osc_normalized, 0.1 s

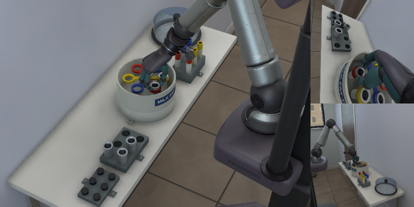R 479 3 137, 1 1 -100, 49 87 2, 28, tips 15 24 124, 24 67 125, 6 68 125, -10 43 56, -22 42 51. Base. Camera -320 1060 1365, 43 -56 -71, -80 -60 0

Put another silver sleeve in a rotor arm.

[-0.010, 0.027, 0.057, 0.000, 0.000, 0.000, 0.30, 0.000, -0.013, 0.001, 0.001, 0.012, 0.000, 0.000, 0.012, 0.001, 0.000, 0.000, 0.000, 0.000, 0.000, 0.000, 0.000, 0.000, 0.000]
